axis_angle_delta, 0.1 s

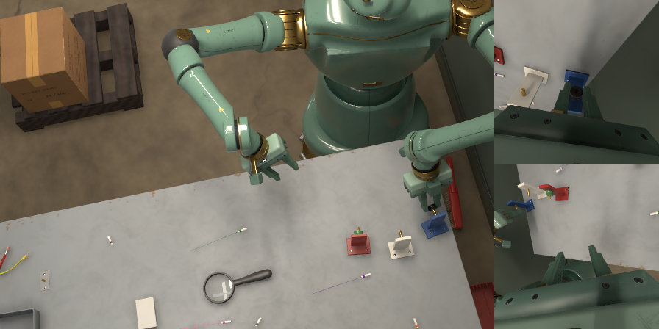R 528 -262 192, 12 46 -88, 29 -87 -41, 46. L 603 103 75, 41 13 -90, -31 95 0, 23. Base. Camera 1165 -165 1818, -37 -11 -92, 2 99 -13

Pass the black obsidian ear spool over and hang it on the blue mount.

right position: 0.0 0.0 0.0
left position: 1.0 0.3 -0.1; gripper: 1.5
base: 0.0 0.0 0.0
